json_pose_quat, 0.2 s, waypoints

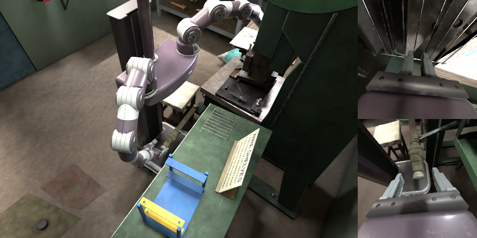R 154 -215 661, -4 82 -57, 100 5 0, 75. L 442 632 871, 44 4 -90, -25 96 -8, 24. Base. Camera 622 -715 1786, -35 51 -79, 82 57 1
{"right": {"position": [0.154, -0.215, 0.661], "rotation": [0.334, -0.612, -0.641, -0.320], "gripper": 0.075}, "left": {"position": [0.442, 0.632, 0.871], "rotation": [0.227, -0.134, 0.964, -0.011], "gripper": 0.024}, "base": [0.000, 0.000, 0.000]}

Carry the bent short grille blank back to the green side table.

{"right": {"position": [0.153, -0.215, 0.661], "rotation": [0.332, -0.615, -0.639, -0.321]}, "left": {"position": [0.435, 0.650, 0.899], "rotation": [0.227, -0.135, 0.964, -0.010], "gripper": 0.000}, "base": [0.000, 0.001, 0.000]}
